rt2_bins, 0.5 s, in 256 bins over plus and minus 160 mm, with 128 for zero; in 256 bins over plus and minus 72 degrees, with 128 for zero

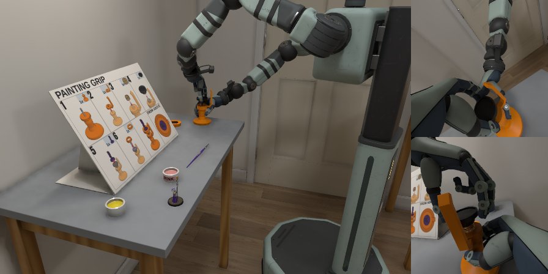R 526 207 842, -27 86 -43, 95 30 1, 24, tips 13 20 104, 18 56 106, 4 56 105, -10 56 102. L 525 205 909, -15 -9 -98, -51 86 0, 51, tips 13 -6 104, 21 -69 105, 6 -71 106, -8 -34 48. Base. Camera -244 1151 1258, 57 -72 -40, -78 -62 0

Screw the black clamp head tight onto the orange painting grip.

0 128 128 128 128 128 128 226 129 128 128 128 128 128 128 128 128 128 128 128 128 129 127 129 128 228 97 128 127 128 127 127 128 128 128 128 128 128 133 128 128 128
